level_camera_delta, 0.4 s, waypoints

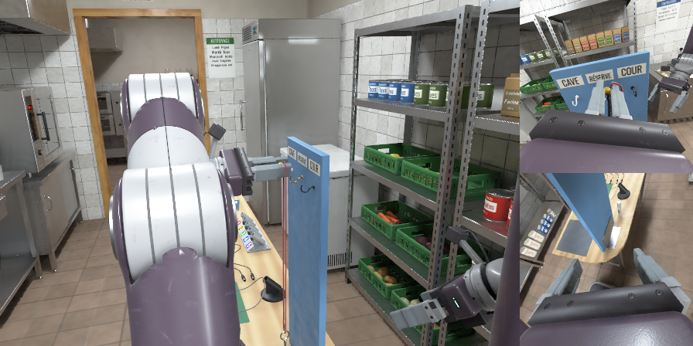R 265 421 555, -51 67 54, 78 9 62, 94. L 41 193 708, 97 0 25, 23 37 -90, 13. Base. Camera 724, -1 28 96, 100 3 0

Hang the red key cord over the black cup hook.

R500499500500500500500 L515500460498502500496 B501500500
